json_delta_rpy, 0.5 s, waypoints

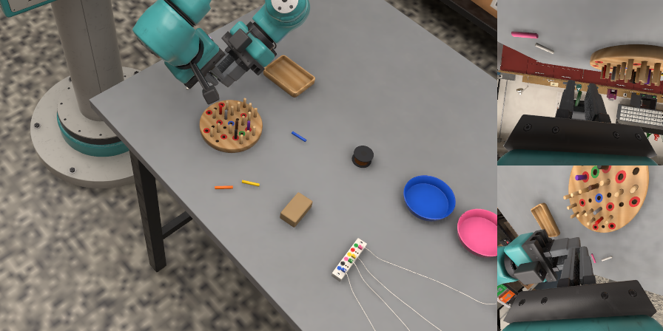R 691 9 104, 1 53 -85, 0 -85 -53, 5. L 680 40 74, 0 -82 -57, 100 0 0, 20. Camera 1395 -447 990, -45 36 -82, 57 82 5

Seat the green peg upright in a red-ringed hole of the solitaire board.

{"right": {"position": {"x": 31.7, "y": -9.1, "z": 2.9}, "rotation": {"roll": -10.2, "pitch": 0.2, "yaw": 0.0}, "grip": 0.00}, "left": {"position": {"x": -0.4, "y": 17.8, "z": 3.1}, "rotation": {"roll": 1.0, "pitch": -0.1, "yaw": 11.8}}}
